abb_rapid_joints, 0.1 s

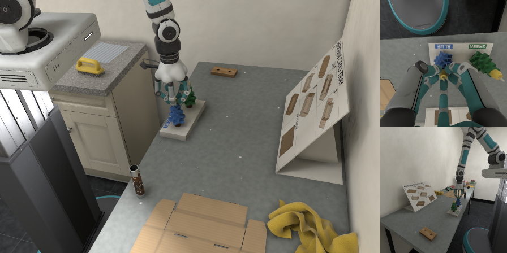R joints -31 40 128 1 12 3, 385 195 938, 0 0 -100, 89 46 0, 20, tips 0 -19 146, 17 -6 146, 11 14 146, -10 15 146, -17 -6 146. Torso joints 867. Base. Camera 670 -678 1568, -20 74 -64, 98 21 -7
MoveAbsJ [-30.8,40.2,128.2,0.9,11.6,2.5], vmax, fine, tool0;
g_MoveTo 20.4;
Set_thumb [0.0,-18.6,145.5];
Set_index [17.4,-6.0,146.1];
Set_middle [11.1,14.3,145.9];
Set_ring [-10.5,14.5,145.7];
Set_little [-17.3,-6.2,146.0];
Set_torso [867.5];
Set_base [0.0,0.0,0.0];

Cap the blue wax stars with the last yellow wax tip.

MoveAbsJ [-30.8,40.2,128.2,0.9,11.6,2.6], vmax, fine, tool0;
g_MoveTo 24.9;
Set_thumb [0.0,-21.0,146.5];
Set_index [19.7,-6.5,146.6];
Set_middle [12.6,16.8,146.9];
Set_ring [-12.5,17.0,146.7];
Set_little [-19.8,-6.2,147.0];
